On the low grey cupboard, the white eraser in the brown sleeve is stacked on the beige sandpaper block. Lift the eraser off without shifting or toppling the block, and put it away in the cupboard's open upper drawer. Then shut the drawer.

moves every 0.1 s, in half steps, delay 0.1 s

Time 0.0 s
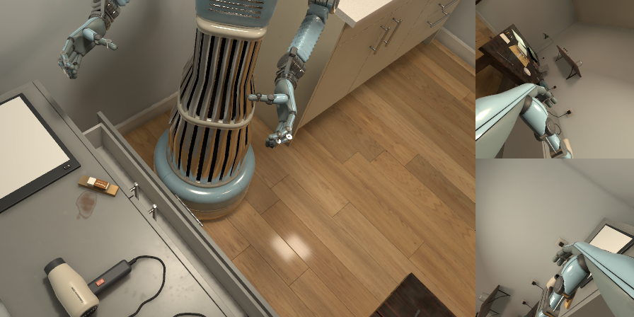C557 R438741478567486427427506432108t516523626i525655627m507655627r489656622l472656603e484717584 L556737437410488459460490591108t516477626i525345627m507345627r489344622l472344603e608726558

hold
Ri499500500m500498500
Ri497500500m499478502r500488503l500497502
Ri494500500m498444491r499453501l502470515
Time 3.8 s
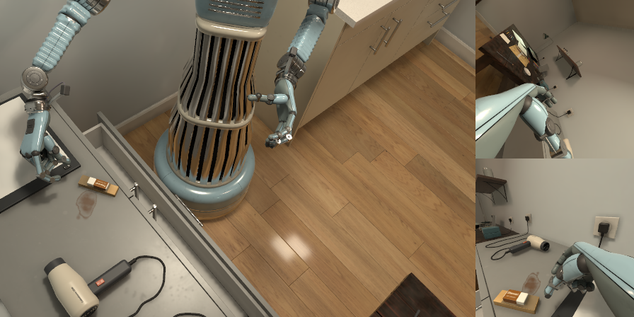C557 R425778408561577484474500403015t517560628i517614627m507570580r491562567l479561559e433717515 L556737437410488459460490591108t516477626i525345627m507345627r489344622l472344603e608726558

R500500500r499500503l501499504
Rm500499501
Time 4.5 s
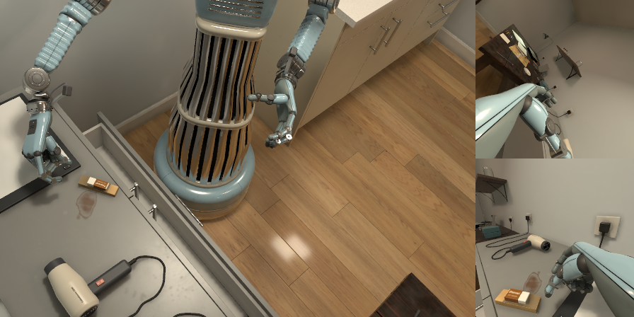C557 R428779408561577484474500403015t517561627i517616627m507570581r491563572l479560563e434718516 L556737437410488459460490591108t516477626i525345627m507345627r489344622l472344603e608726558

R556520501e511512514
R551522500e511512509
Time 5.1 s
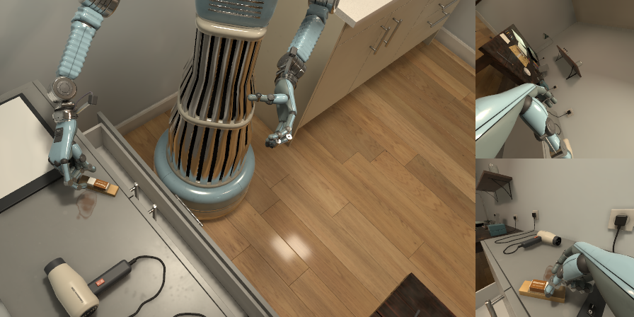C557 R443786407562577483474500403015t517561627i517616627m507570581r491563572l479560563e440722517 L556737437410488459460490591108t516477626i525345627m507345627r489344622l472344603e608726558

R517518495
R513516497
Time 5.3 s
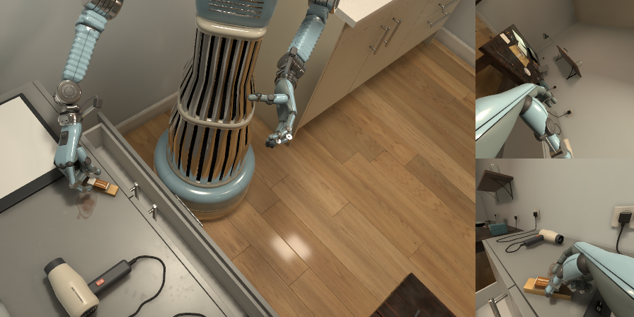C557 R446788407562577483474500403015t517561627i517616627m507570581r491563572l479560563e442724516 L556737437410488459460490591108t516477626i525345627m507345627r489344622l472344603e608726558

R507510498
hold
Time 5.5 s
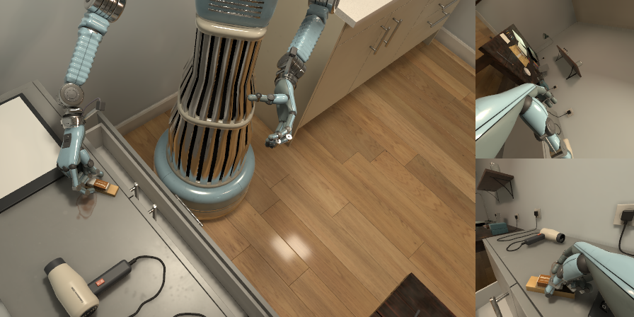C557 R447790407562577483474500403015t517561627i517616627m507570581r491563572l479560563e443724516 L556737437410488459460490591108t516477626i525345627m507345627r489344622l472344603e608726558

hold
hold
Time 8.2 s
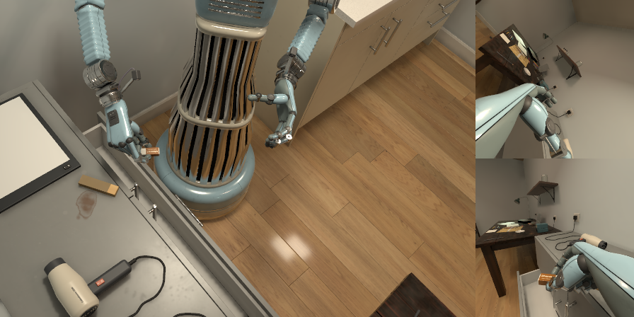C557 R486775430562578509514501401000t517572627i516604627m507566574r490563559l478562551e431716530 L556737437410488459460490591108t516477626i525345627m507345627r489344622l472344603e608726558

R582496545498474499500m501499496r500502499
R569496538500478497500
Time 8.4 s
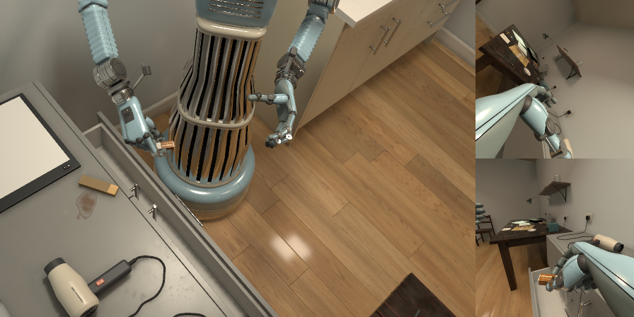C557 R495775435561578515524500403000t517572627i516604627m507566573r490564558l478562551e432717531 L556737437410488459460490591108t516477626i525345627m507345627r489344622l472344603e608726558

R553496527501484498500m501500496
R535498518500488500500
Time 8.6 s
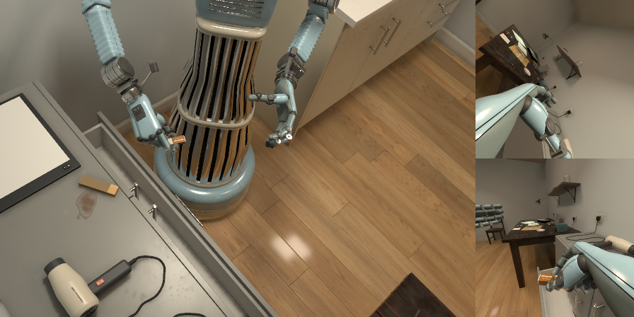C557 R501775439560577519530500405000t517572627i516604627m507566572r490565558l478562551e433717531 L556737437410488459460490591108t516477626i525345627m507345627r489344622l472344603e608726558

R517500508
Rm500500497
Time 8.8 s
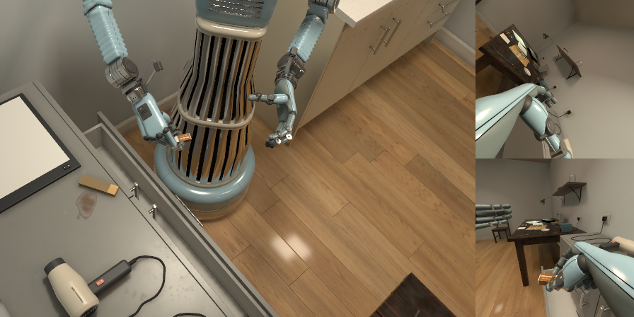C557 R503775440560578520532500405000t517572627i516604627m508567570r490565558l478562551e433718530 L556737437410488459460490591108t516477626i525345627m507345627r489344622l472344603e608726558

R500498500501500498500
hold
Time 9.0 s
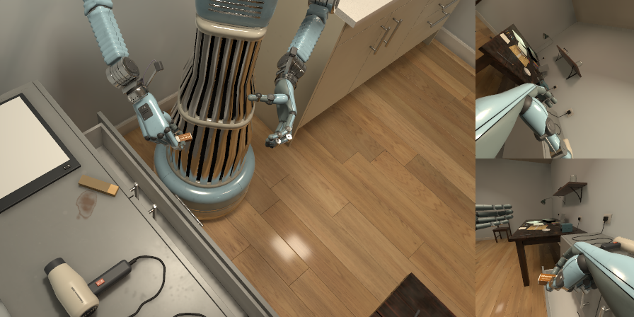C557 R503775440560577521532500405000t517572627i516604627m507567569r490565558l478562551e433718530 L556737437410488459460490591108t516477626i525345627m507345627r489344622l472344603e608726558

Rm500501497
R500502500
R500506500 L500506500
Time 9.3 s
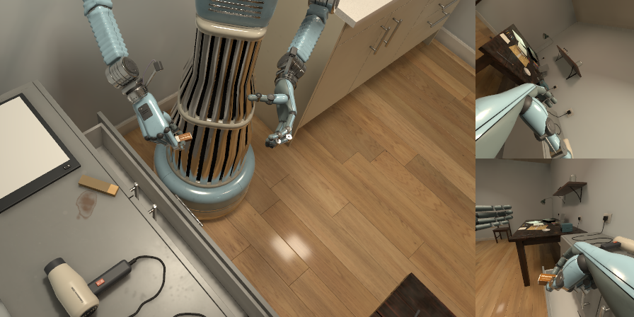C557 R503775440560577521532500405000t517572627i516604627m507568567r490565558l478562551e433718530 L556737437410488459460490591108t516477626i525345627m507345627r489344622l472344603e608726558

R500512500e500514500 L500514500e501512498
R500520500e499524502 L500520500e500524500
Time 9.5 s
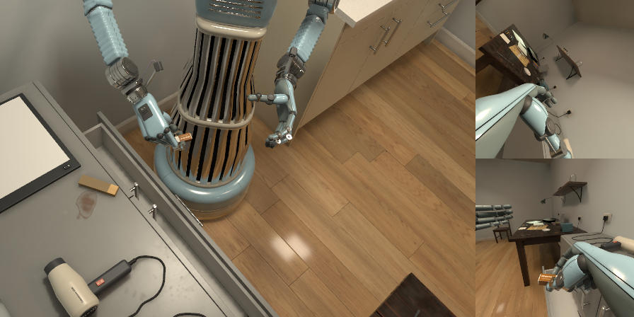C557 R503775440560577521532500405000t517572627i516604627m507569567r490565558l478562551e433719530 L556738437410488459460490591108t516477626i525345627m507345627r489344622l472344603e609727557

R500528500e497530500 L500526500e499530502
R500534500e498534499 L500532500e500534500
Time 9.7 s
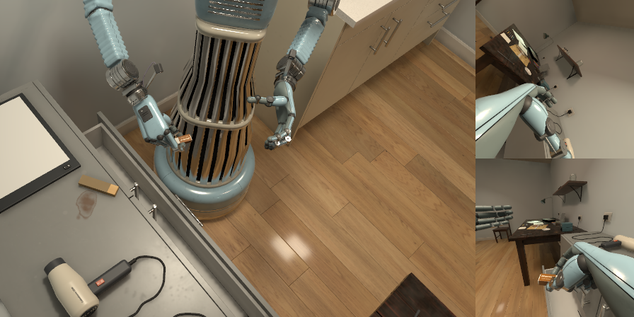C557 R503778440560577521532500405000t517572627i516604627m507569567r490565558l478562551e433722530 L556740437410488459460490591108t516477626i525345627m507345627r489344622l472344603e608730557

R500540500e500540500 L500540500e503538500
R500546500e502544501 L500546500e505540497
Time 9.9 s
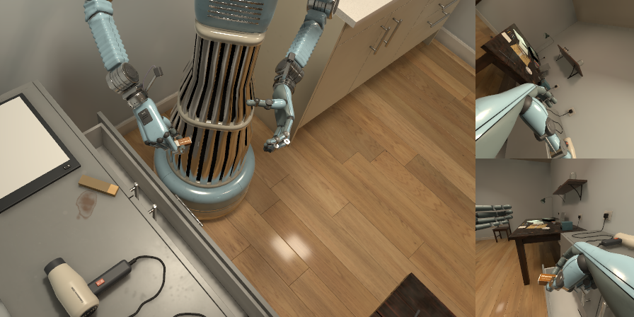C557 R503783440560577521532500405000t517572627i516604627m507569567r490565558l478562551e433727530 L556744437410488459460490591108t516477626i525345627m507345627r489344622l472344603e609735557

R502552501e503546500 L502552501e508540493
R500550500e501544498 L502550501e505540497
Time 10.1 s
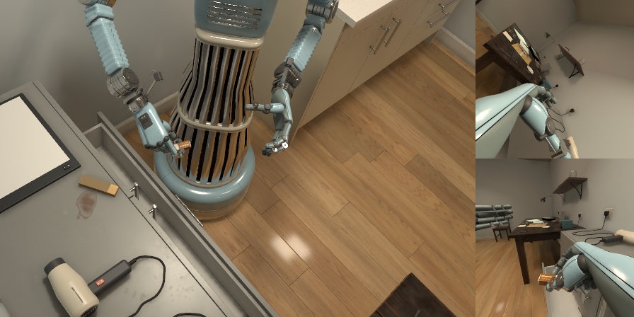C557 R503788440560577521532500405000t517572627i516604627m507569567r490565558l478562551e433732530 L556750437410488459460490591108t516477626i525345627m507345627r489344622l472344603e610739557

R500544500e500542500 L500544500e503540497
R500540500e498540499 L498540499e501538498
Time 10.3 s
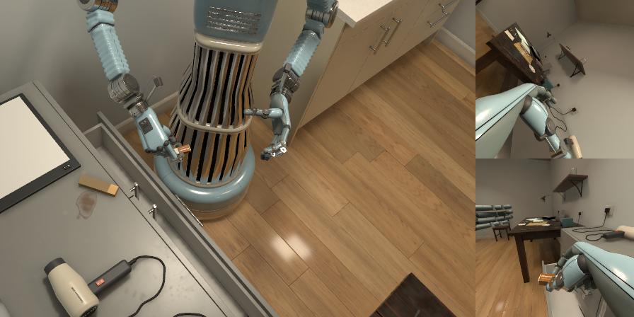C557 R503794440560577521532500405000t517572627i516604627m507569567r490565558l478562551e433737530 L556756437410488459460490591108t516477626i525345627m507345627r489344622l472344603e610744556

R500540500e498538499 L500540500e501538498
R500540500e498540499 L500540500e501538498
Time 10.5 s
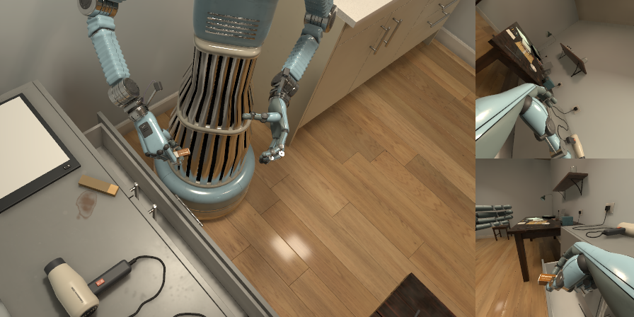C557 R503798440560577521532500405000t517572627i516604627m507569567r490565558l478562551e433741530 L556760437410488459460490591108t516477626i525345627m507345627r489344622l472344603e610748556

R500542500e498540499 L500542500e503538497
R499540502e498538499 L500540500e501536498
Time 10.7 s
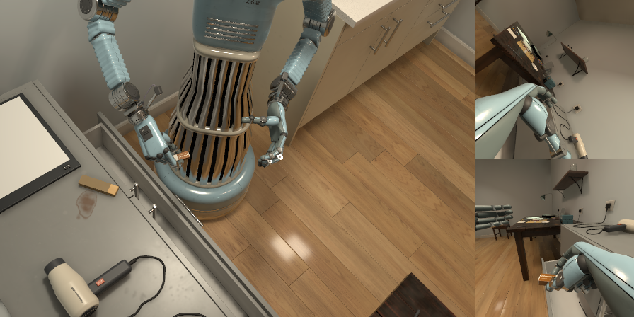C557 R503803440560577521532500405000t517572627i516604627m507569567r490565558l478562551e433745530 L556765437410488459460490591108t516477626i525345627m507345627r489344622l472344603e610752556

R500538500e498538499 L500538500e503534500
R500536500e498538499 L500536500e503536500
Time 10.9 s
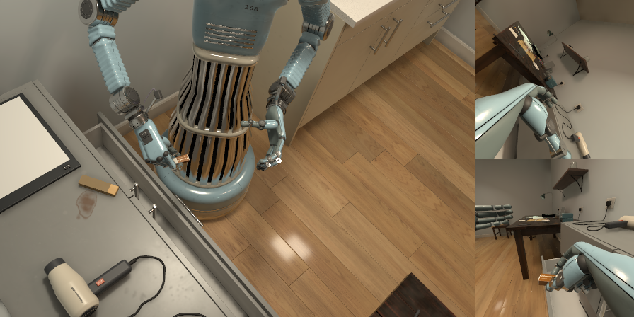C557 R503807440560577521532500405000t517572627i516604627m507569567r490565558l478562551e433749530 L556769437410488459460490591108t516477626i525345627m507345627r489344622l472344603e611756556

R500540500e498540499 L500540500e504536498
R500542500e498538499 L500542500e504536498
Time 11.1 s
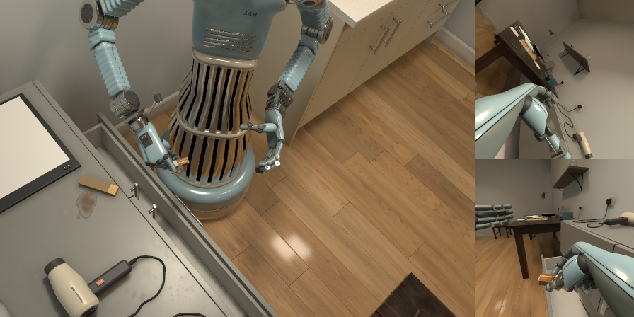C557 R503811440560577521532500405000t517572627i516604627m507569567r490565558l478562551e433754529 L556773437410488459460490591108t516477626i525345627m507345627r489344622l472344603e611760555

R500540500e497538497 L500540500e503536500
R500540500502500501500e497538497 L500542500e504536498
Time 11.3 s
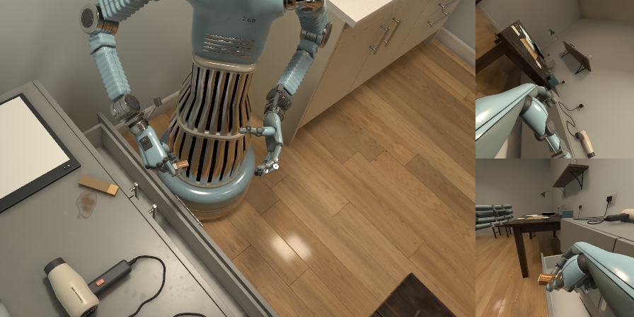C557 R503816440560577521532500405000t517572627i516604627m507569567r490565558l478562551e433758529 L556778437410488459460490591108t516477626i525345627m507345627r489344622l472344603e611764555

R500540500e498538499 L502542501e504534498
R500538500e498536499 L502538501e504534498
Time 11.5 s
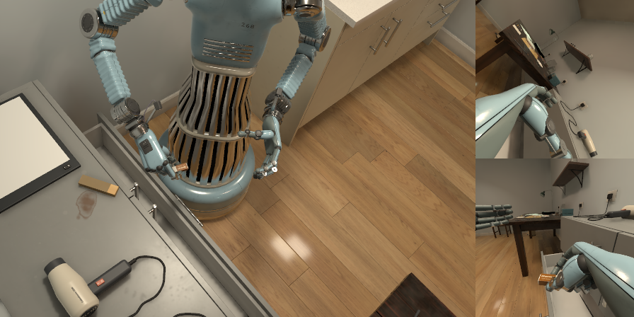C557 R503821440560577521532501405000t517572627i516604627m507569567r490565558l478562551e432762529 L556783437410488459460490591108t516477626i525345627m507345627r489344622l472344603e612768555

R500538503e496536499 L500538500503500500500e503534500
R500540503e496538499 L500542500e503536497
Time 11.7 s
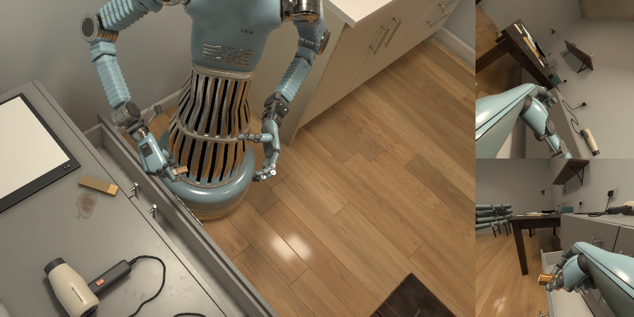C557 R503825440560577521532501405000t517572627i516604627m507569567r490565558l478562551e432766529 L556787437410488459460490591108t516477626i525345627m507345627r489344622l472344603e612772554

R500540500e497538497 L500540500500500500500e503536497
R500540500e497538497 L500538500e504536495
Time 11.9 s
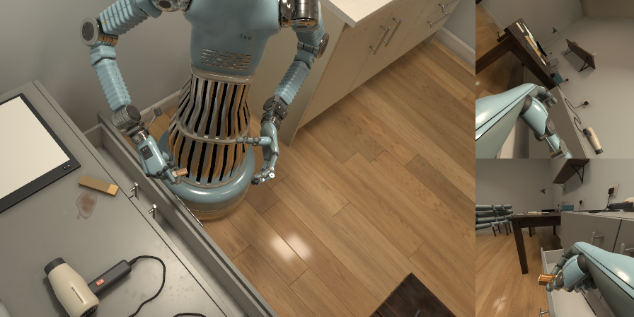C557 R503830440560577521532501405000t517572627i516604627m507569567r490565558l478562551e432771529 L556792437410489459460489591108t516477626i525345627m507345627r489344622l472344603e612776554

R500540500e497538497 L500540500e504536495
R500542500e497538497 L500542500e504536495
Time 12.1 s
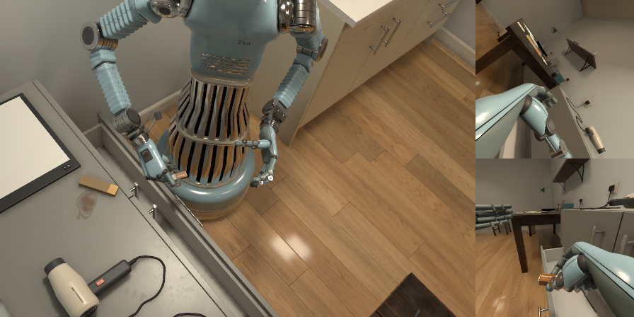C557 R503834440560577521532501405000t517572627i516604627m507569567r490565558l478562551e431775528 L556796437410488459460490591108t516477626i525345627m507345627r489344622l472344603e613780554

R500540500e497538497 L500540500e504534495
R501540498t501507498e498538496 L500540500e505534494
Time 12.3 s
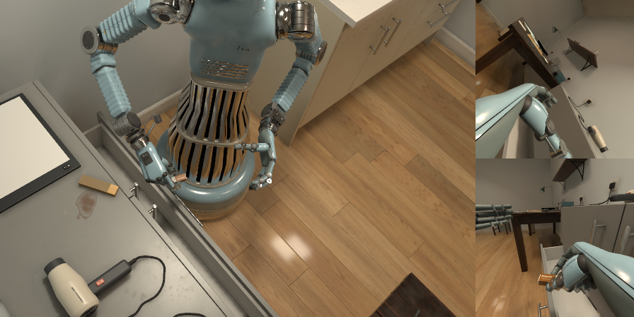C557 R503839440560577521532501405000t517572627i516604627m507569567r490565558l478562551e431779528 L556801437410488459460490591108t516477626i525345627m507345627r489344622l472344603e613784553

R500538500e497536497 L500538500e505532494
R500538500e495534496 L500538500e505532494
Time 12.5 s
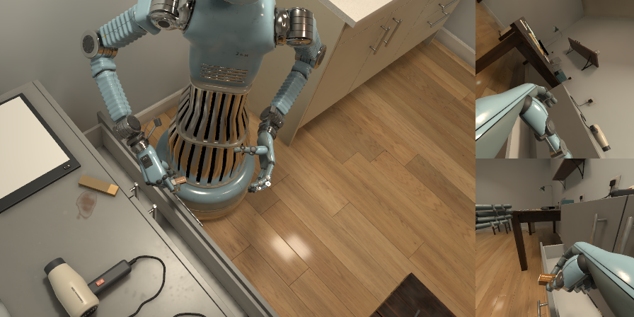C557 R503843440560577521532501405000t517572627i516604627m507569567r490565558l478562551e431783528 L556805437410488459460490591108t516477626i525345627m507345627r489344622l472344603e614787553

R500538500e495534496 L500538500e504532495
R500538500e495536496 L500538500e504532495
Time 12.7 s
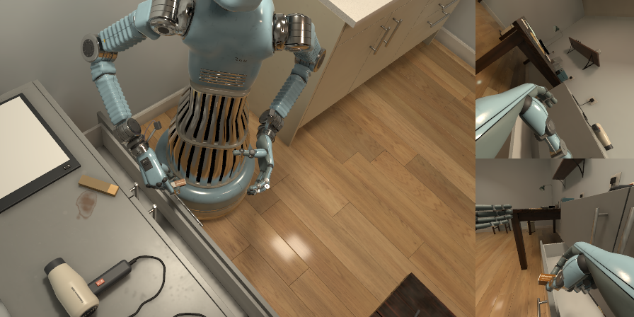C557 R503848440560577521532501405000t517572627i516604627m507569567r490565558l478562551e430787527 L556810437410488459460490591108t516477626i525345627m507345627r489344622l472344603e614791552

R500538500e495536496 L500538500e505532494
R500538500e495534496 L500538500e506532492
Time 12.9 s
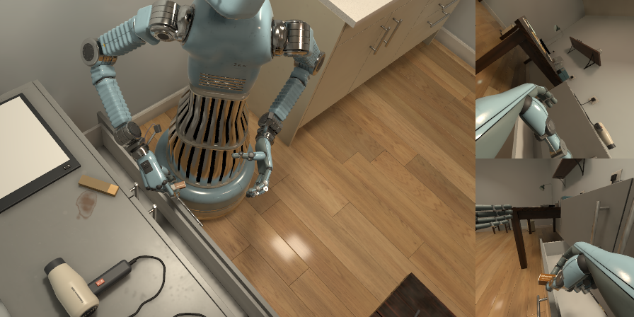C557 R503852440560577521532501405000t517572627i516604627m507569567r490565558l478562551e430791527 L556814437410488459460490591108t516477626i525345627m507345627r489344622l472344603e615794551

R500532500498500499500e494532495 L500534500e505530494
R500526500e493530497 L500526500e504528498
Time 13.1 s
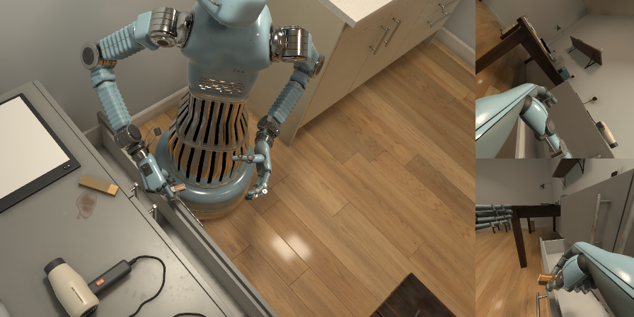C557 R503856440560577521532501405000t517572627i516604627m507569567r490565558l478562551e429794526 L556818437410488459460490591108t516477626i525345627m507345627r489344622l472344603e615798551

R501518498e494522498 L500518500e503520500
R501510498e495510496 L500510500497500500500e503510497
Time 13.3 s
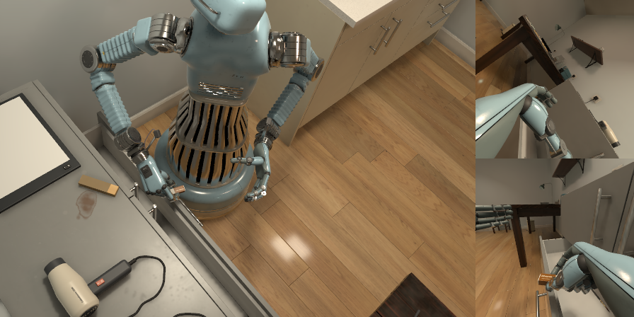C557 R503859440560577521532501405000t517572627i516604627m507569567r490565558l478562551e428797526 L556821437410488459460490591108t516477626i525345627m507345627r489344622l472344603e615800551

Re497502497 Le503504497
hold
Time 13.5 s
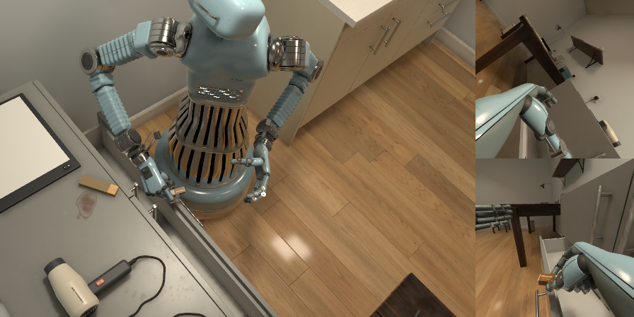C557 R503859440560577521532500405000t517572627i516604627m507569567r490565558l478562551e428797526 L556821437410488459460491591108t516477626i525345627m507345627r489344622l472344603e616801550

hold
hold
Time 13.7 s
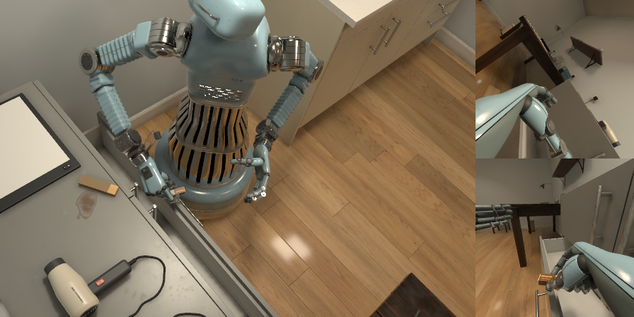C557 R503859440560577521532500405000t517572627i516604627m507569567r490565558l478562551e428797526 L556821437410488459460491591108t516477626i525345627m507345627r489344622l472344603e616801550

R482508501500504503500
R462518500501510508500
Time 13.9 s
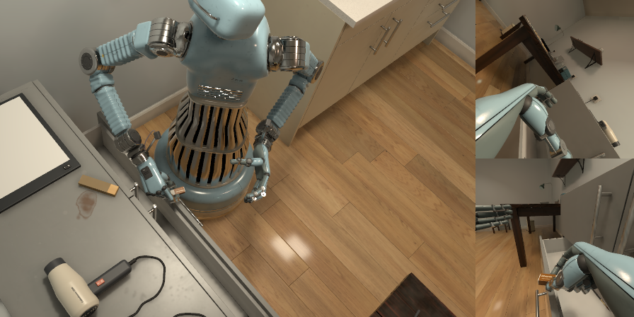C557 R502860440560578520531501405000t517572627i516604627m507569567r490565558l478562551e428797526 L556821437410488459460491591108t516477626i525345627m507345627r489344622l472344603e616801550

R444526499503514513500
R433534497504516514500
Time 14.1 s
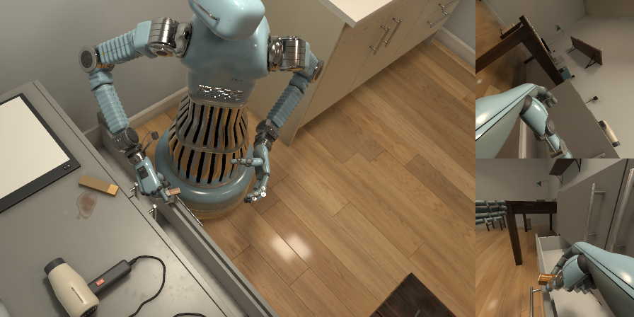C557 R496863440557580518526503403000t517572627i516604627m507569567r490565558l478562551e428796528 L556821437410488459460491591108t516477626i525345627m507345627r489344622l472344603e616801550

R430546495506518512500
R439558489507520508500
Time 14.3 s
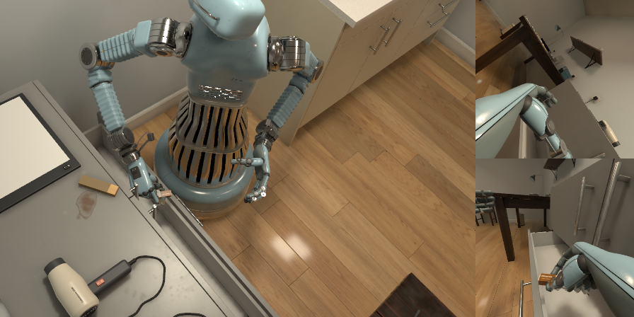C557 R488868439555582516519506402000t517572627i516604627m507569567r490565558l478562551e428796530 L556821437410488459460491591108t516477626i525345627m507345627r489344622l472344603e616801550

R467572484506520502500
R496584479508518496500
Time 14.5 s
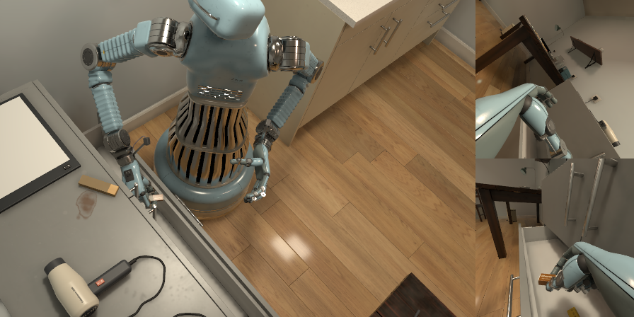C557 R483875437555582513511508401000t517572627i516604627m507569567r490565558l478562551e430799529 L556821437410488459460491591108t516477626i525345627m507345627r489344622l472344603e616801550

R510590475508516491500e535546456
R510588472505514491500e555554464
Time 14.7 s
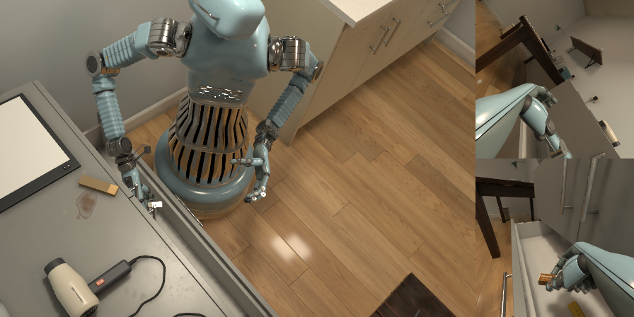C557 R485885434559579513506511401000t517572627i516604627m507569567r490565558l478562551e434804524 L556821437410488459460491591108t516477626i525345627m507345627r489344622l472344603e615801550

R503584471502514491500e583566483
R501576473502514491500e596564483
